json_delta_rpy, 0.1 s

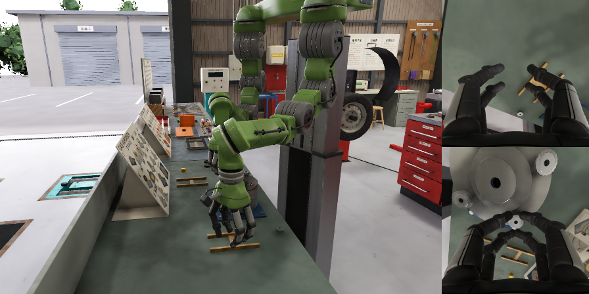R 339 7 119, 0 1 -100, 100 8 0, 10, tips 20 -11 145, 18 14 145, -18 4 146, -18 -6 146. L 514 356 99, -1 -1 -100, 18 -98 0, 37, tips 19 27 146, 18 -26 147, -18 -26 147, -18 27 146. Base. Camera 863 917 519, -48 -83 -28, -87 50 -1

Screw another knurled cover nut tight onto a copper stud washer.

{"right": {"position": {"x": 0.0, "y": 0.1, "z": 3.6}, "grip": 0.00, "thumb": {"thumb_x": 0.5, "thumb_y": -9.0, "thumb_z": 4.5}, "index": {"index_x": 0.0, "index_y": 13.1, "index_z": 6.5}, "middle": {"middle_x": 0.0, "middle_y": 14.1, "middle_z": 8.5}, "ring": {"ring_x": 0.0, "ring_y": -14.0, "ring_z": 8.5}}, "base": {"forward": 0.0, "left": -0.3, "turn_left": 0.0}}
